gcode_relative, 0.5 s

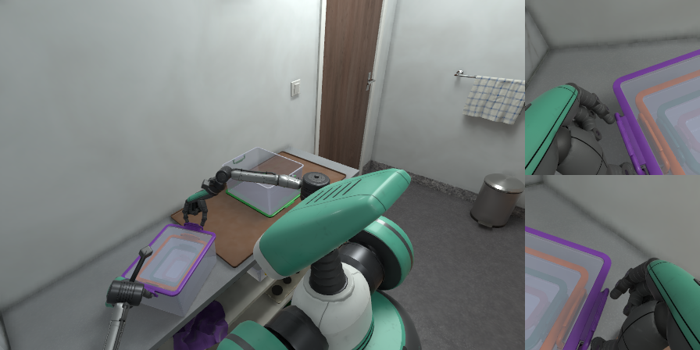R 672 -37 147, -18 39 -90, 91 42 0, 33, tips 15 14 124, 15 80 125, 6 43 75, -10 40 66, -22 39 59. L 535 252 145, 18 -39 -90, -91 -43 1, 33, tips 15 -14 124, 15 -80 125, 6 -43 74, -10 -40 66, -21 -39 60. Base. Camera -121 344 866, 61 -58 -54, -71 -70 -6

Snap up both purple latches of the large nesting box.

T1 G91 G1 X-5.6 Y12.2 Z3.2 A0.0 B0.0 C0.0 S34.0
T1 M100 (thumb) -0.4 -1.1 -0.1
T2 G91 G1 X5.7 Y-12.3 Z3.4 A0.1 B0.1 C-0.2 S33.5
